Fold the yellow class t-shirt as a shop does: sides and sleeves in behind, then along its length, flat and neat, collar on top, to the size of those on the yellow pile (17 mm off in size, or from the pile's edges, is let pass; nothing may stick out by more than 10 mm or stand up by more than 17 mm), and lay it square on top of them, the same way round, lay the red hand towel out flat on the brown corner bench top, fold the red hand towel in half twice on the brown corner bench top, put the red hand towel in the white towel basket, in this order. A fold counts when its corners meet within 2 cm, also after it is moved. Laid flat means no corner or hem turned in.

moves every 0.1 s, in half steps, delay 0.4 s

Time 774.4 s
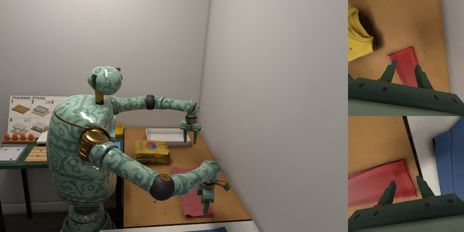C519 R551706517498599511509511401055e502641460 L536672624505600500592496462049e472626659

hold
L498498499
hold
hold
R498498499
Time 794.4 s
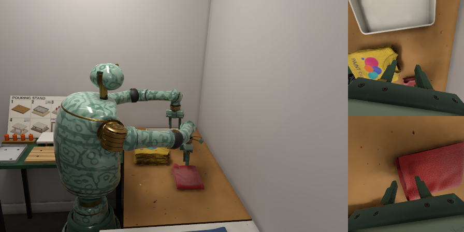C519 R532706620503599487520486403044e512639558 L513670670505600502599495484049e441625688

R472492480506500501500
R470498480504500500496
R465504480504500502500
R465506480504500502500
R470508483
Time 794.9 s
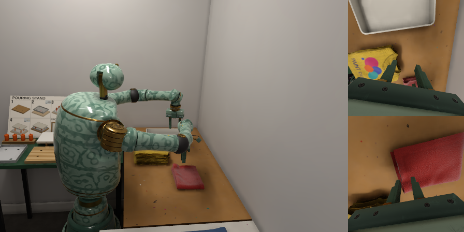C519 R527701615501600496519496402027e518639546 L513670670505600502599495484049e441625688

R479508488
R488512492
R495516497
R496522500
R497526501
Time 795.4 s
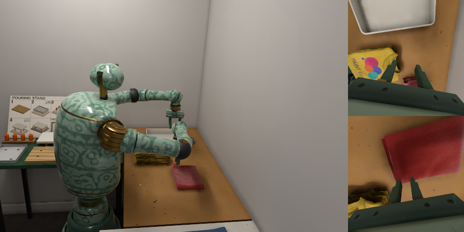C519 R518702610501600500518500402023e520643537 L513670670505600502599495484049e441625688

R498526499
R499528497
R498526499
R498524499
R500518500502500501497
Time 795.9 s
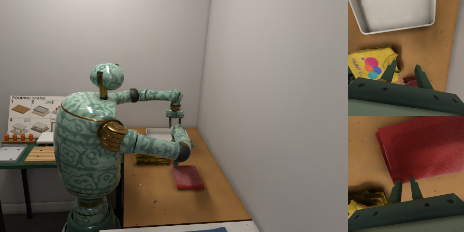C519 R517708609500600499519499402023e519646538 L513670670505600502599495484049e441625688

R500510500
R501506498500500500500
hold
hold
hold
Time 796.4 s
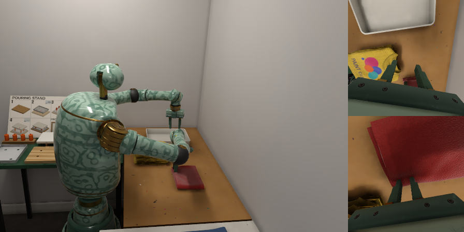C519 R517714609500600500519500402020e518649538 L513670670505600502599495484049e441625688

R500502500500500500503
hold
hold
R499504497500500500497
hold
hold
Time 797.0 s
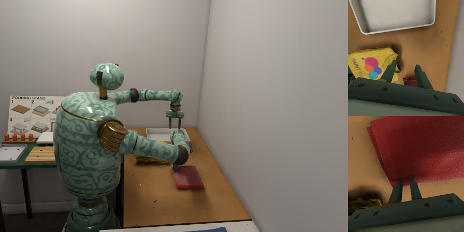C519 R517714609500600500519500402023e518649538 L513670670505600502599495484049e441625688

R499496497
R499488497
R502478496 L501498498500502500500
R502468496498500499503 L501498498500504500500
R500460496e507484495 L501498498500504500500
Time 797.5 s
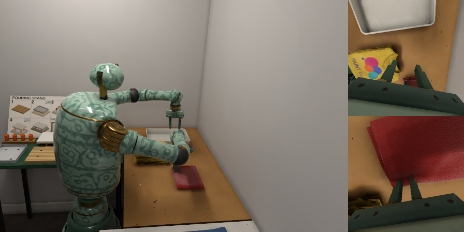C519 R517714609500600500519500402020e518649537 L513670670505600502599495484049e441625688

R499458493500500500500 L501500498500504500500
R503460495 L502500496500504500500
R504464493 L502500496500506500503
R504468487 L503500495500508500500
R505470480500500500503 L506500492500508500500
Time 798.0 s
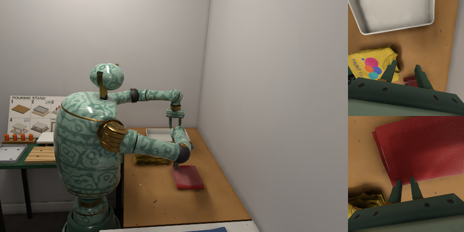C519 R517708608500600500519500402023e520646537 L513670670505600502598496482049e442625687

R510470471503500499500 L510502485500512500500
R513470460503500499505 L512504481498516499500
R515472452503500499500 L513506478498516499500
R518474446503500499503 L516508472496518500503
R521474439503500499500 L518510469496522500500
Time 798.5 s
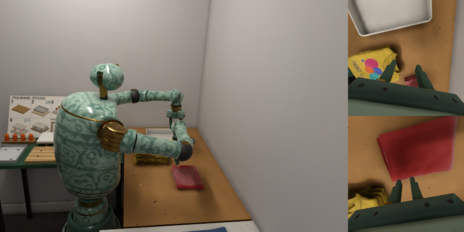C519 R518699606500600500519500402023e522641533 L514670669505600501597496476052e443626686

R522474437503500499504 L519510467496524500500
R522474433505500498500 L520510465496524498500
R520478432505500498503 L520512463495526497504
R519480434503500499500 L520514461495526497500
R519482438503500499500 L519514462495526497500
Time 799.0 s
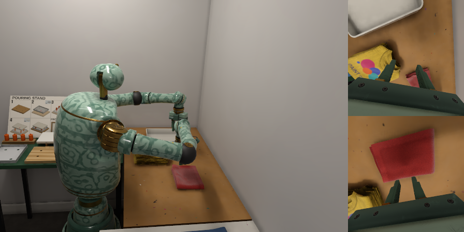C519 R523691592501600503519503402031e525637518 L519673663504600498592495460055e448628682

R517484444503500499500 L519514462495526497500
R515486447503500499504 L519516462495526497504
R516486450505500498500 L516516463495524497500
R513488451 L513516464495522497500
R511490452503500499500 L513518464497524496500
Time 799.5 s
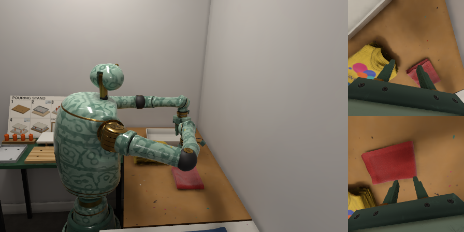C519 R529685575503600508519507402038e524634498 L524676653504600493579492439059e454632676

R513490451504500500504 L514524462497526496503
R513490451504500500500 L514530458496526496500
R511492450504500500500 L513534455495528493500
R511492452504500500500 L513540455496528494500
R511490454503500499503 L513540455496528494503
